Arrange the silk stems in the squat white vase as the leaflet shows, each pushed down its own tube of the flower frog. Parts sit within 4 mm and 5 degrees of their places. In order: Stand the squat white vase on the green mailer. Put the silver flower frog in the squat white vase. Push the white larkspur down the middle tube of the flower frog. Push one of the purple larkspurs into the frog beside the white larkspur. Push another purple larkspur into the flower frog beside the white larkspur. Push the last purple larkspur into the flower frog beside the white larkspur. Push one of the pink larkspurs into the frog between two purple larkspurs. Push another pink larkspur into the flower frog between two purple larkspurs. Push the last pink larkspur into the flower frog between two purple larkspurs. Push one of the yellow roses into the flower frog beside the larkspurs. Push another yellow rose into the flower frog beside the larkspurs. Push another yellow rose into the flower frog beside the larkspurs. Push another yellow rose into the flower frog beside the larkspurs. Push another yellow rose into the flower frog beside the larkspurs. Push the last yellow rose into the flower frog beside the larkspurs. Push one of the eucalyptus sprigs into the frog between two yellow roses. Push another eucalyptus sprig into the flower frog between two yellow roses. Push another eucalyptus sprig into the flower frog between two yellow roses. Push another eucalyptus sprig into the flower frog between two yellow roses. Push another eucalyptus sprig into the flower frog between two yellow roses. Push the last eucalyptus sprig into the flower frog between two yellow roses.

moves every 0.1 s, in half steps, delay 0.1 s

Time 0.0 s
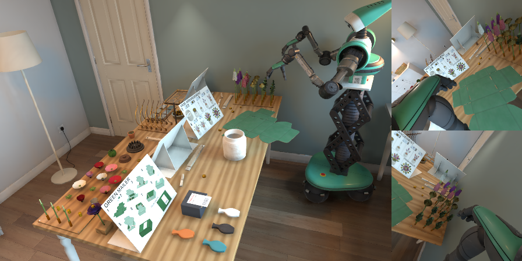C530 R676679847500600500416500554096t515488623i521606624m504606625r487607622l472604602e751692849 L621683734500600500585500447096t515512623i521394624m504394625r487393622l472396602e687687672

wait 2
Ri501500500r500489501l500498501
Ri502500500m501500500r500458494l502476507
Ri502500500m502500500r502437467l506446496
Rm502500500r503449447l507439468
Rr502477457l505461455
Rl501489465
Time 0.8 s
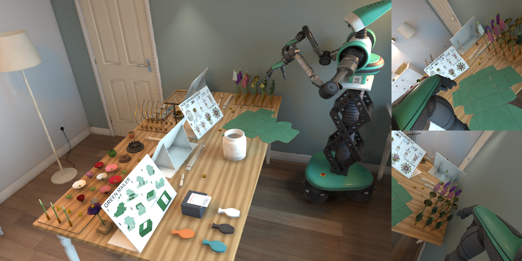C530 R676679847500600500416500554096t515488623i523605624m506606625r489543591l477550598e751692849 L621683734500600500585500447096t515512623i521394624m504394625r487393622l472396602e687687672

Rr500500496l500500486
Rr500500498l500502495
R495504492r500500498l500501497e502498504
R490512479r500500498e505496508
R481524465500498502500r500500498l501500498e502500502
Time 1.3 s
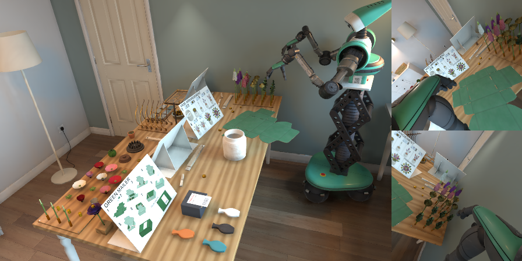C530 R676679846500600500416500554096t515488623i523606624m506606625r490540569l478539561e751692849 L621683734500600500585500447096t515512623i521394624m504394625r487393622l472396602e687687672

R470536450500496502500r500500498e502502500
R464550443498496504500e502508494
R457556441499494508500r500501499e505518488
R458564449497490514500e518522497
R463568463494486521500e534530503
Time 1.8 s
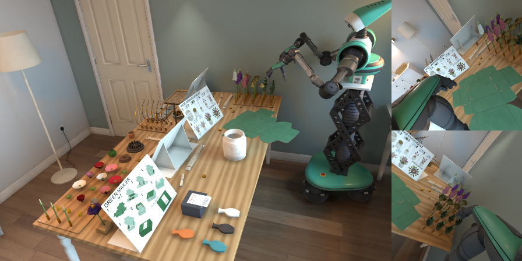C530 R666692831496600500413496550096t515488623i523606624m506606625r490540567l479539559e753694848 L621683734500600500585500447096t515512623i521394624m504394625r487393622l472396602e687687672

R486542473493484513500e528524504
R516500475494482496500
R518476475501482486500
R496476474509484483500
R482490473511490489500e464468495
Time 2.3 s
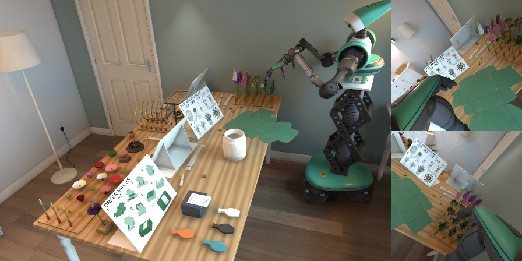C530 R665696823496600496407498536096t515488623i523606624m506606625r490540567l479539559e752694848 L622683734499600500585500447096t515512623i521394624m504394625r487393622l472396602e687687672

R480504475506494496500e480474503
R489508483e492484505
R497504492e498494502
hold
hold
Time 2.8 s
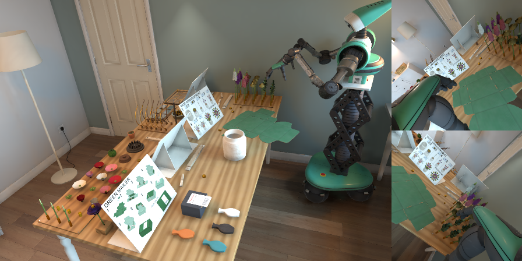C530 R662697819500600500405500532096t515488623i523606624m506606625r490540567l479539559e749690848 L621683734500600500585500447096t515512623i521394624m504394625r487393622l472396602e687686672

hold
R500492500 L500492500
R500478502e499494484 L500478500e500476496
R500462500e498484472 L502462500e503456492
R502450500e498470472 L502448498e502444494
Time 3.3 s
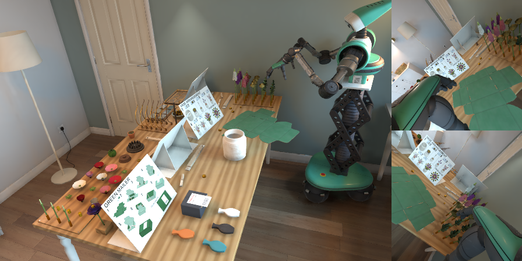C530 R662695819500600500405500532096t515488623i523606624m506606625r490540567l479539559e749690847 L621681734500600500585500447096t515512623i521394624m504394625r487393622l472396602e687685672

R504452500e498470476 L502452500e502448496
R500458500e498470478 L500456500e502450494
R498468500e502474478 L498466502e506456494
R500482500e504486480 L498482502e508468493
R500496500e503498486
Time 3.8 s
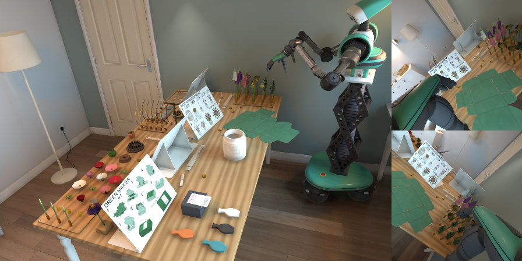C530 R662683819500600500405500532096t515488623i523606624m506606625r490540567l479539559e749682840 L622668734499600500585500447096t515512623i521394624m504394625r487393622l472396602e687670671

hold
hold
hold
hold
hold
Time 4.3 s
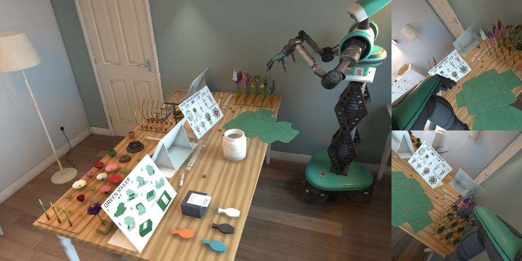C530 R662682819500600500405500532096t515488623i523606624m506606625r490540567l479539559e749682839 L621668734500600500585500447096t515512623i521394624m504394625r487393622l472396602e688669670

Li501500500r500511501l500502501
Li502500500m501500500r500542494l502524507
Li502500500m502500500r502563467l506554496
Lr503551448l507561468
Ll505539455
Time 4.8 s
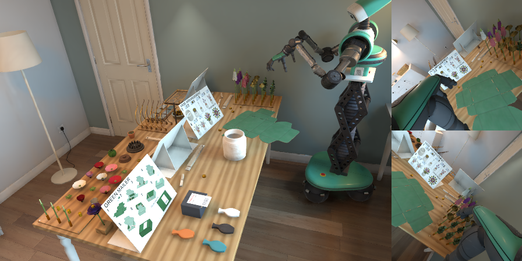C530 R662682819500600500405500532096t515488623i523606624m506606625r490540567l479539559e749682839 L621668734500600500585500447096t515512623i523394624m506394625r489457591l477450598e688669670

Ll501511465
Ll500500486
Lr500499495l500499494
Ll501499496 B500502501
B502506502
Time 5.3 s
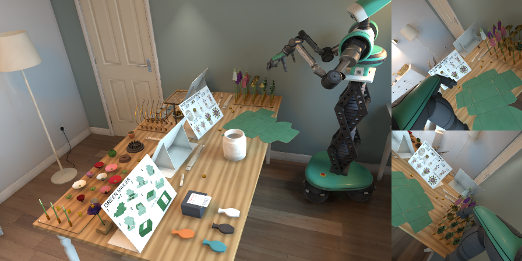C530 R662682819500600500405500532096t515488623i523606624m506606625r490540567l479539559e749682839 L621668734500600500585500447096t515512623i523394624m506394625r490460568l478461561e688669670

L500500498 B503511504
B504517507
B506523510
B508529512
B508534514
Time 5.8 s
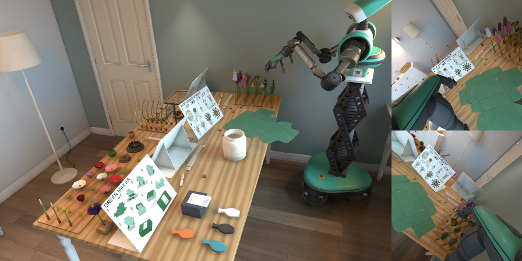C530 R653682808499600500404499529096t515488623i523606624m506606625r490540567l479539559e739682830 L615668723499600500587500450096t515512623i523394624m506394625r490460566l479461560e682669660

B509539516
B511544518
B512548519
B512552521
B513555523
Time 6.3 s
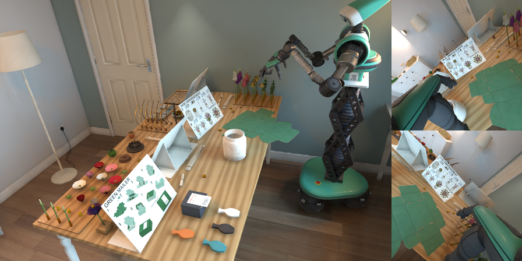C530 R634682785500600500403500523096t515488623i523606624m506606625r490540567l479539559e721682815 L601668697499600500589500455096t515512623i523394624m506394625r490460566l479461560e674669642

B514558524
B515560524
B515562525
B515564526
B515565526
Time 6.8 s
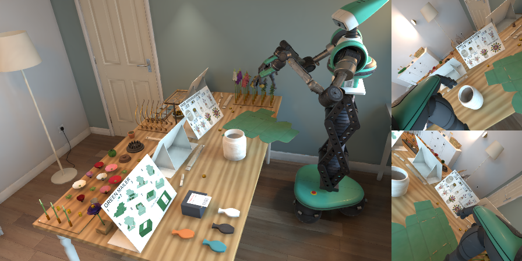C530 R608682749500600500401500514096t515488623i523606624m506606625r490540567l479539559e693682787 L584668658500600500593500464096t515512623i523394624m506394625r490460566l479461560e662669610

B515564526
B515564526
B515563526
B515561525
B514559524
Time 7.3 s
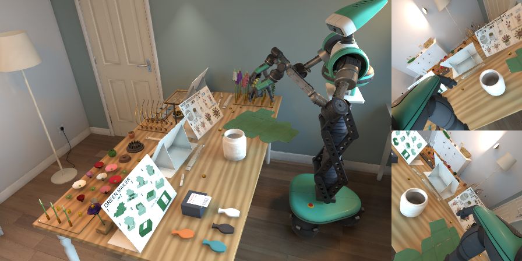C530 R585682706500600500400500504096t515488623i523606624m506606625r490540567l479539559e666682753 L570668614500600500596500473096t515512623i523394624m506394625r490460566l479461560e652669574

B514557523
B513554522
B512551520
B511547519
B511542517
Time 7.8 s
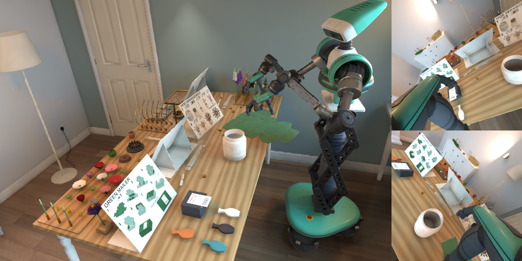C530 R569682669500600500400500496096t515488623i523606624m506606625r490540567l479539559e645682722 L561668576500600500598500481096t515512623i523394624m506394625r490460566l479461560e647669542

B510537515
B508532513
B506527511
B505521509
B504515507
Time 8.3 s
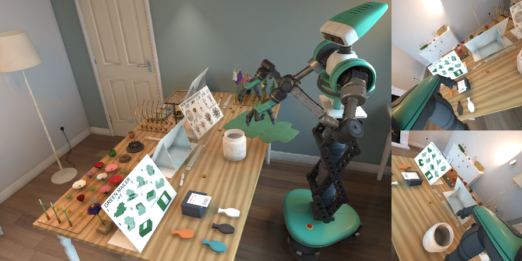C530 R560682645500600500400500491096t515488623i523606624m506606625r490540567l479539559e632682699 L558668551500600500599500487096t515512623i523394624m506394625r490460566l479461560e645669520

B503510504
hold
B504500502
B510499504
B518499506
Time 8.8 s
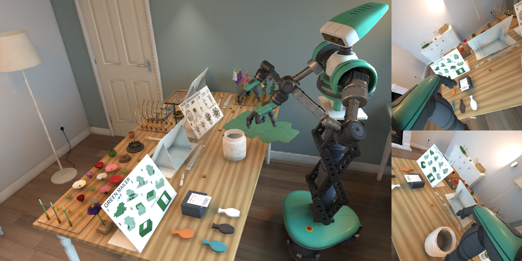C530 R558682642499600500401499489096t515488623i523606624m506606625r490540567l479539559e628682696 L557667548499600500599501488096t515512623i523394624m506394625r490460566l479461560e643669517

B524499509
B530499512
B534499513
B537498513
B537498514
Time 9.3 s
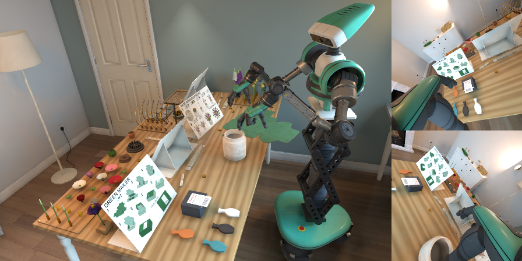C530 R540682639500600500401500485096t515488623i523606624m506606625r490540567l479539559e609682696 L543668545500600500600500492096t515512623i523394624m506394625r490460566l479461560e632669518

B536499514
B534499513
B530499512
B525499510
B519499507
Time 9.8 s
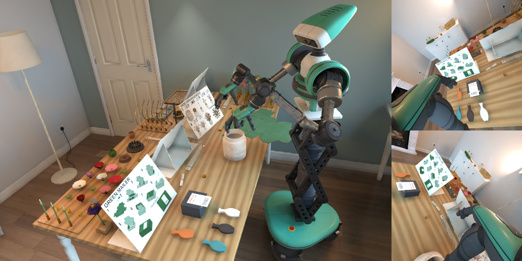C530 R522682635500600500402500480096t515488623i523606624m506606625r490540567l479539559e589682695 L530668541500600500600500497096t515512623i523394624m506394625r490460566l479461560e620669519

B511499504
hold
hold
hold
hold
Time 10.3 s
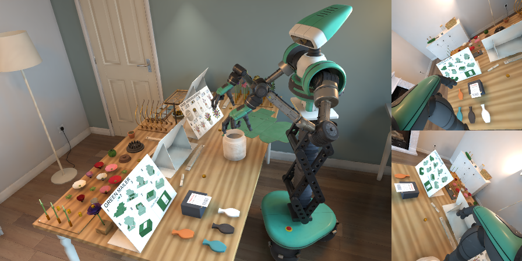C530 R521682634500600500402500480096t515488623i523606624m506606625r490540567l479539559e585682695 L529668541500600500600500498096t515512623i523394624m506394625r490460566l479461560e618669519

hold
hold
hold
hold
L504498500
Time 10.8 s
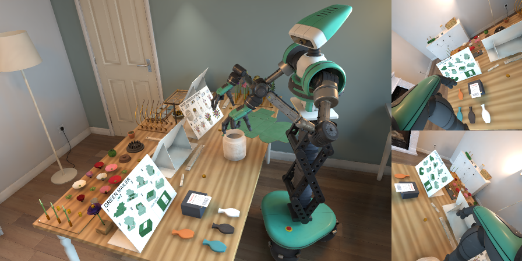C530 R520682634500600500402500480096t515488623i523606624m506606625r490540567l479539559e585682695 L528668541500600500600500497096t515512623i523394624m506394625r490460566l479461560e618669519

hold
Rt500504501i500493501m500496500 L500502504500502500500t500496501i500507501m500504500
Rt500509501i500487501m500491500 L499510518500508500500t500491501i500512501m500509500
R500502504500498500500t500511501i501486501m500488500 L501518534500514500500t500489501i501514501m500512500
R505508518500492500500t500513500i501488500m500488500e502500532 L504526550500522500500t500487500i501512500m500512500
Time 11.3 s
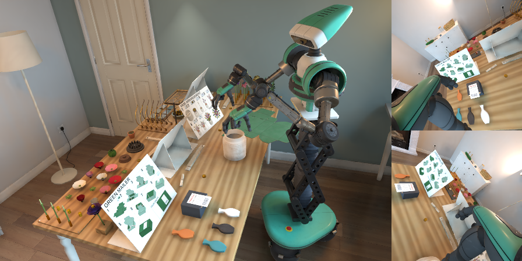C530 R520682634500600500402500480088t515494624i523595626m506600625r490540567l479539559e585682695 L528669543499600500600500493089t515506624i523404625m506400625r490460566l479461560e618669519

R510516529500486500500t500512500i500489500m500488500e508500552 L504534560500528498500t500488500i500511500m500512500
R511520537498484498500t500512500i500489500m500488500e516506553 L503536566502530498500t500487500i500511500m500512500
R509522539498480498500t500514500i500489500m500488500 L503538568502532500500t500486500i500511500m500512500
R509524541498478496500t500512500i500488500m500488500 L501540566502532500500t500488500i500512500m501512500
R509526539498476496500t500510500i500489500m500488500 L501542564504532498500t500490500i500511500m501512500
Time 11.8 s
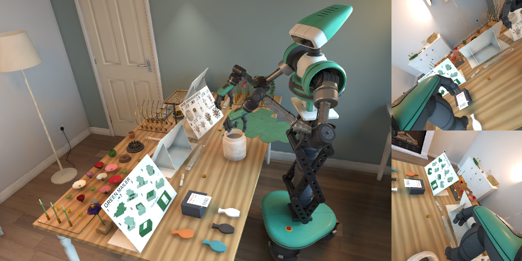C530 R523687643501600499406500465050t515514624i524577626m506581625r490540567l479539559e589683706 L529679560501600500594499467050t515486624i524422626m506419625r490460566l479461560e617674522

R509526537498474496500t500509500i500494500m500489500 L501540562504532498500t500491500i500506500m500510500
R507526538498474496500t500502500i500497500m500495500 L503540564502530500500t500498500i500504500m500505500
R509528537498474496500t500503500m500497500 L503540564502530500500t500497500m500503500
R509530537498472496500t500500499i500498500r500500499 L505542564504530500500t500499500i500502500
R509530535496472498500t500509499i499495499m500495499r500500498l500500499 L505542564504530500500t500491498i499505498m500505498r500500498l500500499
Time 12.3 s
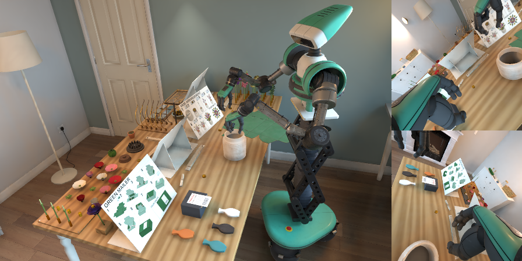C530 R526695654505600498419503441031t515523624i524568626m506569625r490540567l479539559e597686719 L529692579503600502579499439030t515477624i524432626m507431625r490460566l479461560e613680529

R511532533496474498500t500502500i500500499m500499500r500500499l500499500 L505540562502530502500t500498500i500500499m500501500r499500500l500501500
R513534533498476500500i500502500m500501500 L505540564502530502500i500498500r499500500
R512534531500476500500i500503500r500500501l500500501 L507540564502528502500m500498501r500500501l500500501
R512534529500476500500 L509540564502528502500i500499501
R512534527498476502500 L509538564502528502500
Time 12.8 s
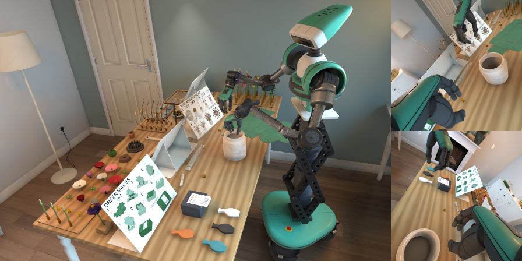C530 R528704662506600498434502425028t515525624i523568625m506568625r490540566l479539560e602687725 L530702595502600503561501421028t515474624i524432625m507432625r490460566l479461560e610684534

R514536527498476502500 L509538566502528502500
R514536527500478502500 L509538568500526502500
R514536527500478502500 L509536568500526502500
R516538527500478502500 L511534565500528502500
R516538525500478504500 L511534565500526502500
